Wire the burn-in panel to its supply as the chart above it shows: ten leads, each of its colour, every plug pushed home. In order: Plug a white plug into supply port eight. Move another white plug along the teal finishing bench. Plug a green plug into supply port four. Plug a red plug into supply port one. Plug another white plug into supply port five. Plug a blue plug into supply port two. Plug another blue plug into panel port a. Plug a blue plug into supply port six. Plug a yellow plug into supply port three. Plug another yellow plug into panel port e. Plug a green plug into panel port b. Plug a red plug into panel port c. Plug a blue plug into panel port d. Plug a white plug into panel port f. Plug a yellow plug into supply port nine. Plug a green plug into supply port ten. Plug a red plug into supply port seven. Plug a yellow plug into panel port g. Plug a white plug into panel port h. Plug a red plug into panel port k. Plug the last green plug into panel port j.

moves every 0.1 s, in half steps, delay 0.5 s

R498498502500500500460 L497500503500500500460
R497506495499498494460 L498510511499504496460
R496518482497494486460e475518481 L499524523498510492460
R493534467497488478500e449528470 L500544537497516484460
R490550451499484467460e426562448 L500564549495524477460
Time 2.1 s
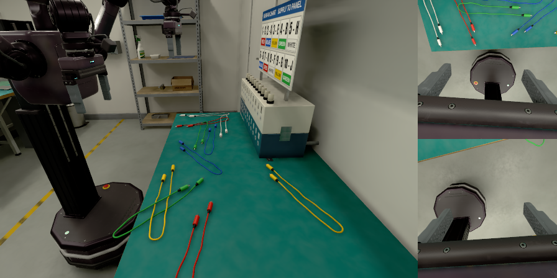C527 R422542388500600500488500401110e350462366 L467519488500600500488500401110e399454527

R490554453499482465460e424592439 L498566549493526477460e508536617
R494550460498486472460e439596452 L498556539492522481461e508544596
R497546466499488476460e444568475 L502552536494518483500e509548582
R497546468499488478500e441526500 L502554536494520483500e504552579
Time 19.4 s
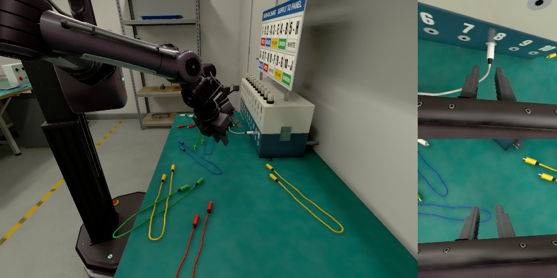C527 R514580402531587538577501437024e433493333 L537593460558578475500469405024e451520533

R499508556488476503500e572552556 L472488549504506502500
R498510558488476503500e569510552 L471488551504506500500
R500510562488476503500e569486552 L469486555506504499500
R500512562488474503500e568482558 L467488559506506499500
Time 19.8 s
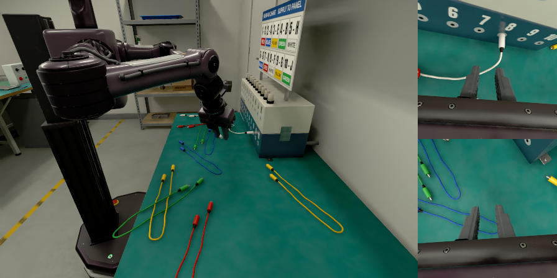C527 R514582414520591537588500452024e449517334 L530589468557578476498472404024e447518543

R500514566488472501500e569476568 L466488563506506499500
R502520582484466501500e575472587 L459486576506508499500
R501524596480460502500e581470617 L450484591508510499500
R500528606480456500500e573456630 L449482599510510499500
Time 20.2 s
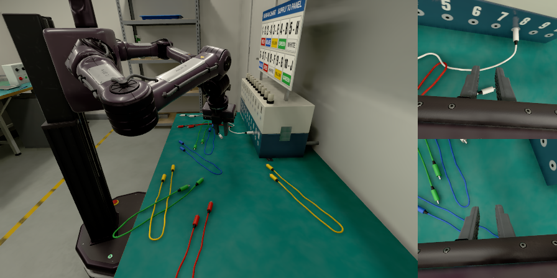C527 R515585429509595531596500472024e467529348 L523587481556579477494476403024e439514555

R500530602482458498500e559446635 L447486599510510499500
R500530588484462496500e538448629 L447486597510510499500e454494526
R501530574485468495500e521456617 L447488595510508499500e412494542
R500530546492480497500e510472583 L448488591508510497500e411500535
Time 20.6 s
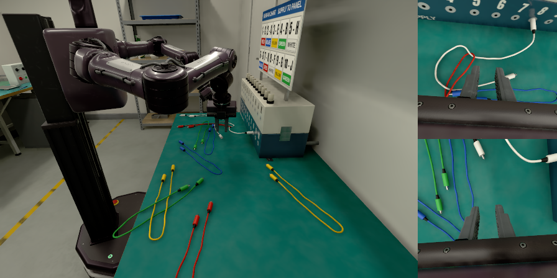C527 R516590447500598521600501498024e483523367 L514584497555580478487481403024e427510568

R500528524496490498500e503486548 L454490585508510497500e416502528
R499518506500496498500e500496522 L460494570506508499500e437504516
L467496557506506499500e447506511
L471496553506504499500e451506509
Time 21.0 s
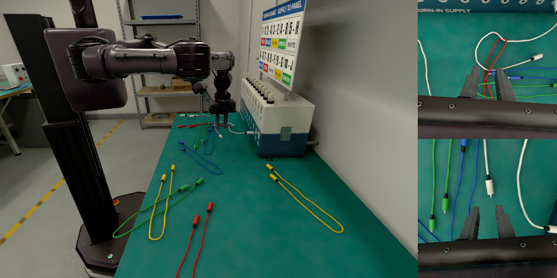C527 R516596465497600508597500524024e492514389 L505581516554582480481489402024e413508576

L471496555506504499500e452504507
L469496557506506499500
L471496553506506497500
L474496547504504498500
